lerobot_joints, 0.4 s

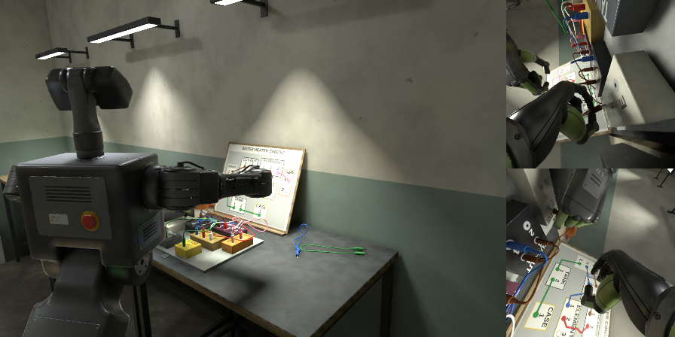R joints 79 27 -92 105 4 -77 21, 608 -87 183, 71 -55 -43, 65 76 10, 12, tips 17 28 106, 17 67 108, 6 44 75, -10 40 66, -22 39 59. L joints 59 31 -72 74 115 -23 -118, 644 42 74, 80 -28 -53, 25 96 -12, 0, tips 19 -35 106, 22 -55 108, 7 -45 63, -10 -43 56, -22 -42 51. Torso joints 397. Base. Camera -681 -569 564, 95 22 -21, 22 -97 -4
{"right_j1.pos": 78.6, "right_j2.pos": 27.0, "right_j3.pos": -92.0, "right_j4.pos": 105.1, "right_j5.pos": 3.8, "right_j6.pos": -77.3, "right_j7.pos": 21.4, "right_grip.pos": 13, "right_thumb_x.pos": 17.4, "right_thumb_y.pos": 27.8, "right_thumb_z.pos": 106.2, "right_index_x.pos": 17.4, "right_index_y.pos": 66.6, "right_index_z.pos": 107.9, "right_middle_x.pos": 5.8, "right_middle_y.pos": 43.9, "right_middle_z.pos": 74.6, "right_ring_x.pos": -9.8, "right_ring_y.pos": 40.5, "right_ring_z.pos": 66.0, "right_little_x.pos": -21.6, "right_little_y.pos": 38.9, "right_little_z.pos": 59.4, "left_j1.pos": 59.4, "left_j2.pos": 31.3, "left_j3.pos": -71.9, "left_j4.pos": 74.0, "left_j5.pos": 114.9, "left_j6.pos": -23.0, "left_j7.pos": -118.3, "left_grip.pos": 0, "left_thumb_x.pos": 19.2, "left_thumb_y.pos": -35.0, "left_thumb_z.pos": 106.1, "left_index_x.pos": 22.3, "left_index_y.pos": -55.4, "left_index_z.pos": 108.0, "left_middle_x.pos": 6.6, "left_middle_y.pos": -44.7, "left_middle_z.pos": 63.1, "left_ring_x.pos": -10.1, "left_ring_y.pos": -43.0, "left_ring_z.pos": 56.1, "left_little_x.pos": -21.9, "left_little_y.pos": -41.9, "left_little_z.pos": 50.8, "t1.pos": 397.1, "forward.pos": 0.0, "left.pos": 0.0, "turn_left.pos": 0.0}

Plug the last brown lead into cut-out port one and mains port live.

{"right_j1.pos": 78.6, "right_j2.pos": 27.0, "right_j3.pos": -92.0, "right_j4.pos": 105.1, "right_j5.pos": 3.9, "right_j6.pos": -77.4, "right_j7.pos": 21.4, "right_grip.pos": 13, "right_thumb_x.pos": 17.5, "right_thumb_y.pos": 27.7, "right_thumb_z.pos": 106.3, "right_index_x.pos": 17.7, "right_index_y.pos": 66.1, "right_index_z.pos": 107.5, "right_middle_x.pos": 5.7, "right_middle_y.pos": 43.4, "right_middle_z.pos": 74.1, "right_ring_x.pos": -9.8, "right_ring_y.pos": 40.5, "right_ring_z.pos": 66.2, "right_little_x.pos": -21.4, "right_little_y.pos": 38.9, "right_little_z.pos": 59.4, "left_j1.pos": 59.6, "left_j2.pos": 33.7, "left_j3.pos": -73.4, "left_j4.pos": 78.0, "left_j5.pos": 113.3, "left_j6.pos": -21.3, "left_j7.pos": -115.4, "left_grip.pos": 0, "left_thumb_x.pos": 21.3, "left_thumb_y.pos": -44.1, "left_thumb_z.pos": 101.9, "left_index_x.pos": 20.7, "left_index_y.pos": -46.6, "left_index_z.pos": 102.7, "left_middle_x.pos": 6.6, "left_middle_y.pos": -44.7, "left_middle_z.pos": 63.1, "left_ring_x.pos": -10.6, "left_ring_y.pos": -42.6, "left_ring_z.pos": 55.6, "left_little_x.pos": -21.6, "left_little_y.pos": -41.9, "left_little_z.pos": 50.8, "t1.pos": 397.1, "forward.pos": 0.0, "left.pos": 0.2, "turn_left.pos": 0.0}
